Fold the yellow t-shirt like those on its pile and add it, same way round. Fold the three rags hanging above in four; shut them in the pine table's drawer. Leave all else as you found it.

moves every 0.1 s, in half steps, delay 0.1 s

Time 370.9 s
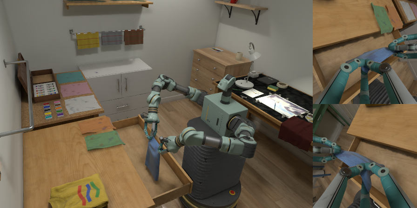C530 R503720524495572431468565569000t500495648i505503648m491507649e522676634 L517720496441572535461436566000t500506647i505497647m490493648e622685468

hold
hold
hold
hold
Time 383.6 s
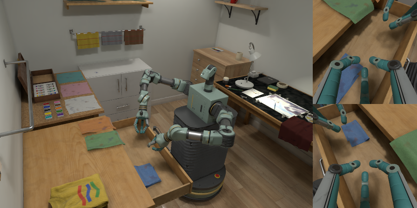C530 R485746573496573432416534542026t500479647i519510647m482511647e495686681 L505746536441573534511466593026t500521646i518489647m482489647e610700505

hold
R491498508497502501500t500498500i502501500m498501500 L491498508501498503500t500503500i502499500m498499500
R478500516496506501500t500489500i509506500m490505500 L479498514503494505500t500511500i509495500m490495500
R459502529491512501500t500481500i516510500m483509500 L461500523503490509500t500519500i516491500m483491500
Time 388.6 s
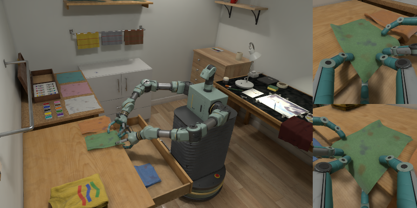C530 R439756574469553421429543556072t500457647i538522647m462522647e490708682 L452754552418553520494458590057t500536647i532481646m468482647e569710526

R506494506t500505500i496497500m505497500 Lt500494500i496502500m505503500
R506494506t500505500i495498500m505497500 L508494501t500494500i496502500m505503500
R506492506t500505500i495498500m505497500 L508494501t500494500i496502500m505503500
Rt500506500i495497500m505497500 L508494501t500494500i496502500m505503500
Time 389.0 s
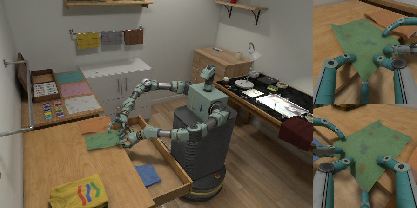C530 R439755575469553421429543556060t500463647i533520647m468519647e490707683 L452754551417553520494458590045t500529647i528484646m474485647e569710525

R506494506t500506500i495497500m505497500 L508496501t500494500i496502500m505503500
R506494506t500506500i495497500m505497500 L508494501t500494500i496502501m500500499
R506494506t500506500i495497500m505497500 L510494501t500494500i496502500
R506492506t500506500i495497500m505497500 Lt500494500i496503500
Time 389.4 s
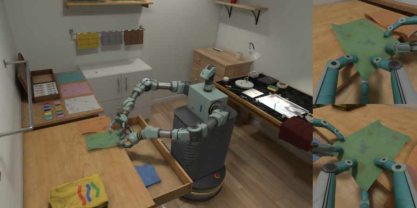C530 R440755576469553421429543556045t500470647i528516647m473515647e490707684 L453754551417553519494458591035t500521647i523486647m475486646e570709525

R507494504t500506500i495497500m505497500 L509496503t500494500i495503500
R507494504t500506500i495497500m505497500 L508496503t500494500i496503500
R507494504t500506500i495497500m505497500 L508496501t500494500i496503500
R506494506t500506500i495497500m501499500 L508496501t500494500i495503500
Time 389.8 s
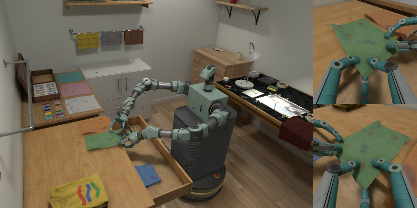C530 R440755577469553421429543557032t500478647i522513647m478513648e490706685 L454753551417553519494458590026t500514647i518490647m475486646e571709524

R506492506t500506500i495497500 L508494501t500494500i495503500
R506492506t500506500i495497500 L510494501t500494500i495503500
R506492506t500506500i495497500m501500499 Lt500494500i495503500
R506494506t500506500i495497500 L508496501t500494500i495503500
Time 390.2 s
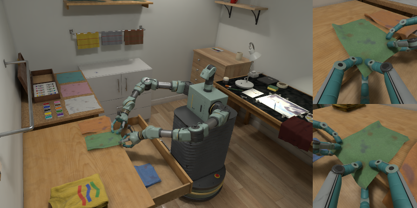C530 R440754577469553421429543556022t500486647i516509647m479512647e490705685 L455753551417553519494458591017t500506647i513493647m475486646e572709524

R506494506t500506500i495497500 L508496501t500494500i495503500
R506494506t500506500i495497500 L508496501t500496499i495503499
R506494506t500506500i494497500 L508496501i494503499
R506494506t500506499i494497499 Li493504499
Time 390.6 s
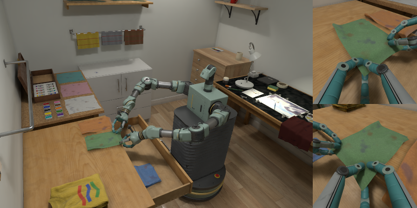C530 R441753578469553421429543556013t500493647i510506647m479512647e490705686 L456753551417553519494458590012t500502647i509494648m475486646e572709523

R506494506t500506499i494497499 L506496502
R506494506t500505500i494496499 Li492505498
Ri494496499 Lt500494497i491506495m505502499
R507496504i493495498 Lt500484491i479513485m517509493
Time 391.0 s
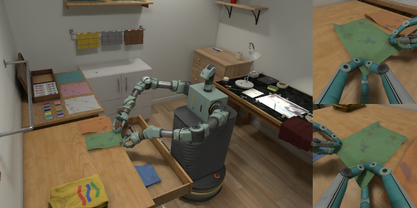C530 R441753579469553421429543556009t500496648i507505649m479512647e490704687 L456753550417553519494458590011t500503648i508495649m475486646e572708523

Rt500507496i491494495m506496498 Lt500475483i469519473m527516485
Rt500517489i479487484m518489491 Lt500473481i466521469m526515484
Rt500526482i469481473m528484483 Li466522469m520512487
Rt500527481i467478469m526485482 Lt500475482
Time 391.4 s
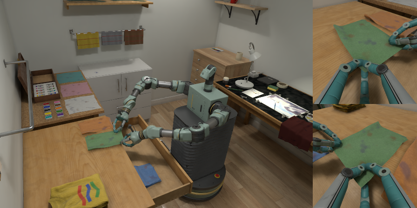C530 R441752579469552421429543556001t500499647i505507648m487508644e490704688 L456752551417553520495458591001t500500646i506493648m487491642e572708523

R502502501502500501500m523486483
hold
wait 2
R505494504500508500500 L505496504500492500500
R509486505498514499500 L508486507502486501500e499480504
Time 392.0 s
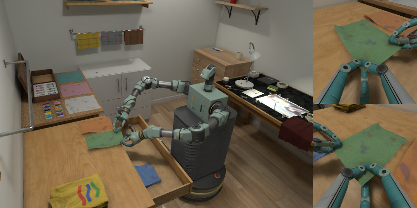C530 R441752579469553421429542556000t500499647i505507648m487508644e490703687 L456752551417552520495458590001t500500646i506493648m487491642e572708523

R513472504497520501500 L511472510501480503500e501474503
R518460504495522503500 L511458510503476505500e504476501
R518446504496522501500 L512446508503478505500
R514436502498514493500 L512436508508486496500
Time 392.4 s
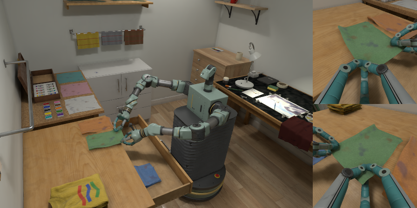C530 R442748579461552424435543562000t500499647i504507648m488508643e491699688 L457748552415551511486457589001t500500646i505493648m487491642e573704523

R512426502501504484500e511450493 L511428504512496489500
R512422502505496478500e512446489 L512424502514504484500
R514420502506494477500 L514422502514506482500
R516422501505492478500 L514420502516506482500
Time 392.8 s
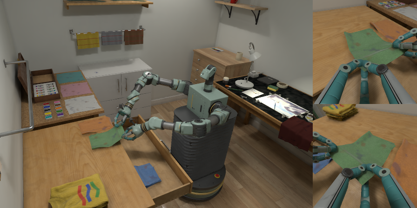C530 R444738580462555426440547565000t500499647i504507648m488508643e493691688 L458738552417555512481453586001t500500646i505493648m487491642e574695524

R519422500503494478500 L516420503518506485500
R521424499503494478500 L518422502517506487500
R522424497501496479500 L521424501517504487500
R525424495501498479500 L522424497515502488500
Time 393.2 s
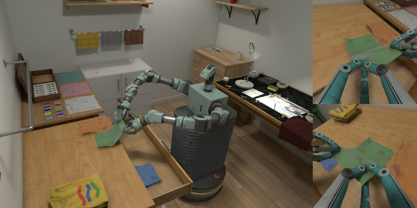C530 R446726580472561426444553564000t500499646i504508648m488508643e494687687 L460726552423561519479447582001t500500646i505492648m487491642e575690525

R527424496500498481500 L527426496516502489500
R531428495501498479500 L532430494517502487500
R538432494501500477500 L539432492519500487500
R547442490501502477500 L547442490518498485500
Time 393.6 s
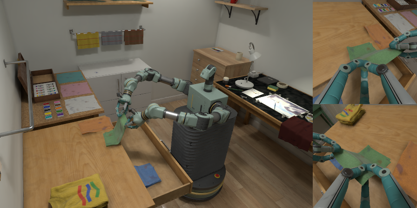C530 R450715579480564426450559564000t500499646i504508648m488509643e495682685 L465715551427564526476441577001t500500646i505492648m487491642e577685525

R556450489503504478500 L556448489518498485500
R563458487502504480500 L563458487515496486500
R566468484502504480500 L566466486515496486500
R569478481504504480500 L569476483515496486500
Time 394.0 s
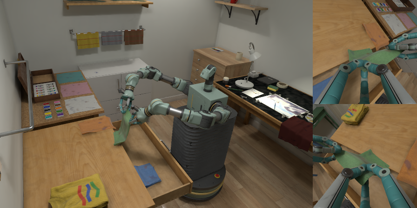C530 R459708577486567427458563565000t500499646i504508648m488509643e498677684 L473708550432567531470437571001t500500646i505492648m487491642e583682522

R568490478504504482500 L568490478513496487500
R567506476505502485500 L567506476508498488500
R561522476506500489500 L563524476506500489500
R554538476e504498476 L556538476503502491500
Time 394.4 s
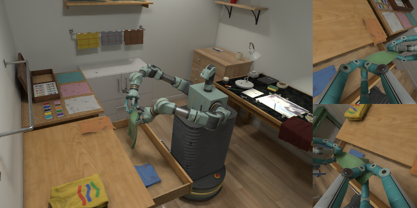C530 R469707573491569428466566567000t500499646i504508648m488509643e499674681 L483707546436569534464434566001t500500646i505492648m487491642e591682518

R547546478506500494500e501504477 L550548476503502492500
R544552476e499510477 L544552476503500492500
R541552478504498495500e495514475 L539552479501500492500
R533548482503498497500 L531546483
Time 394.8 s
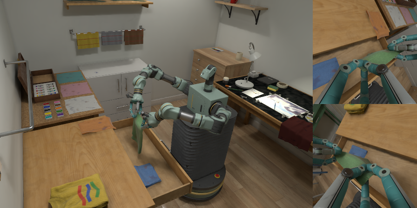C530 R477714569494572430468565569000t500499646i504508648m488509643e500675678 L491714542439571535462435566001t500500646i505492648m487491642e597686513

R523536489 L523534489
R515522494501500498500 L515520494
hold
hold
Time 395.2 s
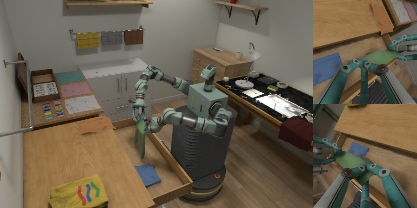C530 R480720567495572431468564570000t500499646i504508648m488509643e499676677 L495720540441573535460436566001t500500646i505492648m487491642e599688511

hold
hold
hold
R501496503
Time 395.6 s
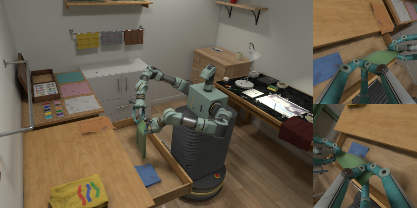C530 R481720567495572431468564570000t500499646i504508648m488509643e499676677 L495720540441573535460436566001t500500646i505492648m487491642e599688511

R499496504 L499496502
hold
hold
hold
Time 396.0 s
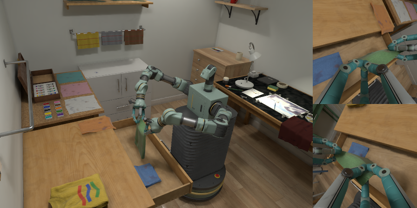C530 R480720567495572431468564570000t500499646i504508648m488509643e499676677 L495720540441573535460436566001t500500646i505492648m487491642e599688512

hold
hold
hold
hold
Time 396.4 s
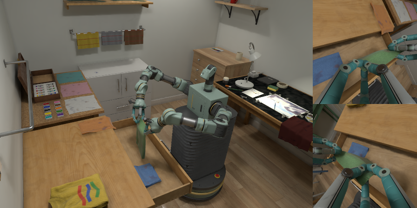C530 R480720567495572431468564570000t500499646i504508648m488509643e499676677 L494720540441573535460436566001t500500646i505492648m487491642e599688512

hold
hold
hold
hold
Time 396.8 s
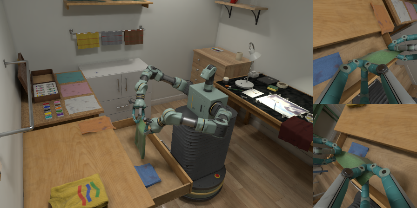C530 R480720567495572431468564570000t500499646i504508648m488509643e499676677 L494720540441573535460436566001t500500646i505492648m487491642e599688512

hold
hold
hold
hold
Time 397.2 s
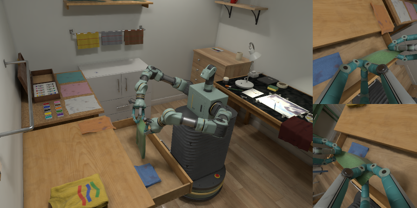C530 R480720567495572431468564570000t500499646i504508648m488509643e499676677 L494720540441573535460436566001t500500646i505492648m487491642e599688512

hold
hold
hold
hold
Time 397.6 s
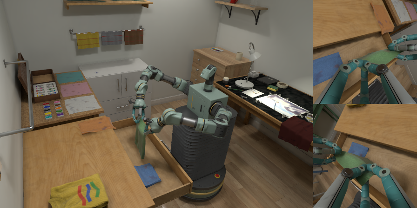C530 R480720567495572431468564570000t500499646i504508648m488509643e499676677 L494720540441573535460436566001t500500646i505492648m487491642e599688512

hold
hold
hold
hold
hold
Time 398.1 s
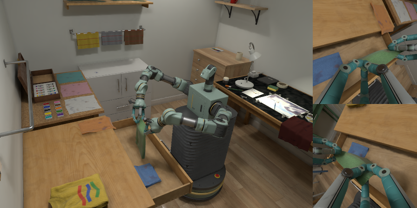C530 R480720567495572431468564570000t500499646i504508648m488509643e499676677 L494720540441573535460436566001t500500646i505492648m487491642e599688512

hold
hold
hold
R509498505 L509500505
R519502506 L517502506
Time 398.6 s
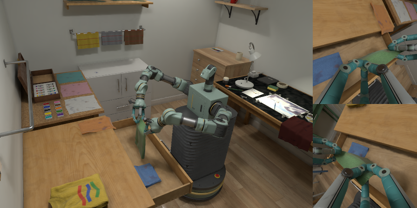C530 R480720567496572431468564570000t500499646i504508648m488509643e499676677 L495720540441573535460436566001t500500646i505492648m487491642e599688511

R530510506 L529510507
R534518505 L534518507501502503500
R525528502501498503500 L525530502499504502500e518516489
R509538499501496504500 L509540499
